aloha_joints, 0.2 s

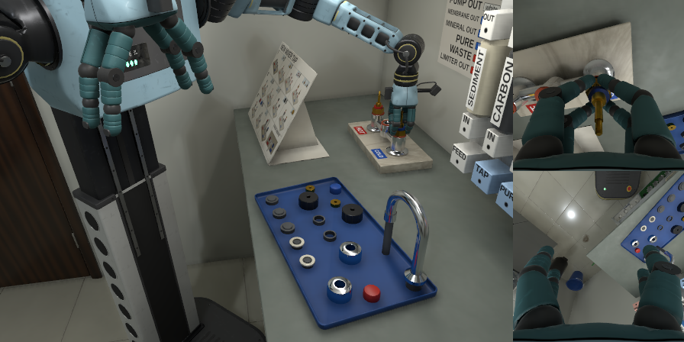R joints -22 134 47 119 -47 84 143, 365 -187 445, 0 0 -100, 0 100 0, 112, tips 19 -66 131, 19 66 131, -19 66 131, -19 -66 131. L joints 45 80 -70 71 -90 65 -70, 398 579 101, 0 0 -100, 50 -86 0, 2, tips 21 6 128, 19 -12 130, -19 -4 128, -19 11 130. Torso joints 826. Base. Camera 717 -435 586, -55 66 -51, 79 61 -7
[0.794, 1.395, -1.216, 1.247, -1.564, 1.138, -1.216, 0.01, 0.021, 0.006, 0.128, 0.019, -0.012, 0.130, -0.019, -0.004, 0.128, -0.019, 0.011, 0.130, -0.377, 2.340, 0.820, 2.076, -0.816, 1.465, 2.493, 1.00, 0.019, -0.066, 0.131, 0.019, 0.066, 0.131, -0.019, 0.066, 0.131, -0.019, -0.066, 0.131, 0.826, 0.000, 0.000, 0.000]

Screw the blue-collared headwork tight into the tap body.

[0.795, 1.394, -1.215, 1.248, -1.566, 1.138, -1.224, 0.00, 0.019, 0.004, 0.127, 0.019, 0.001, 0.124, -0.019, 0.003, 0.124, -0.019, -0.003, 0.124, -0.377, 2.340, 0.820, 2.076, -0.816, 1.464, 2.493, 1.00, 0.019, -0.066, 0.131, 0.019, 0.066, 0.131, -0.019, 0.066, 0.131, -0.019, -0.066, 0.131, 0.826, 0.000, 0.000, 0.000]
